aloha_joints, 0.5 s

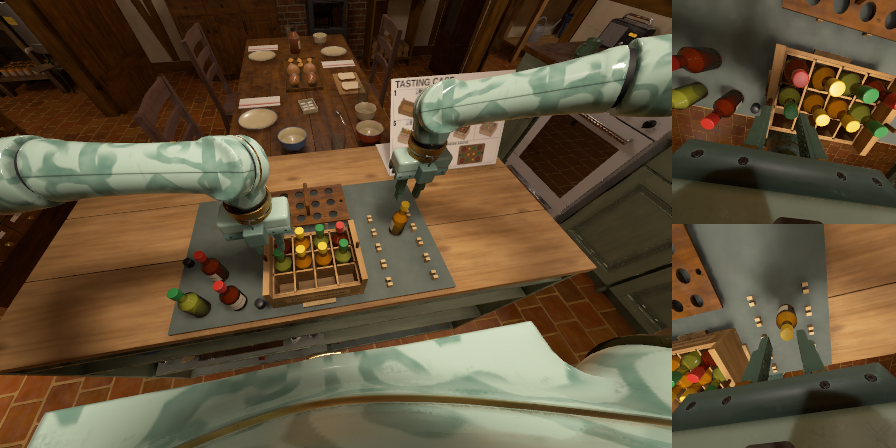R joints 112 45 -123 105 120 -79 77, 451 -243 169, 1 0 -100, 0 -100 0, 34. L joints 91 30 -97 119 115 -101 121, 357 85 169, 0 0 -100, 0 -100 0, 34. Torso joints 426. Base. Camera 110 -12 573, 57 -9 -82, -16 -99 0
[1.590, 0.519, -1.696, 2.080, 2.012, -1.761, 2.114, 0.31, 1.948, 0.786, -2.154, 1.838, 2.092, -1.382, 1.349, 0.31, 0.426, 0.000, 0.000, 0.000]

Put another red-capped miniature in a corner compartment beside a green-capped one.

[1.573, 0.852, -1.652, 2.149, 2.034, -1.800, 1.865, 0.31, 1.951, 0.787, -2.154, 1.840, 2.095, -1.384, 1.350, 0.31, 0.425, 0.000, 0.000, 0.000]
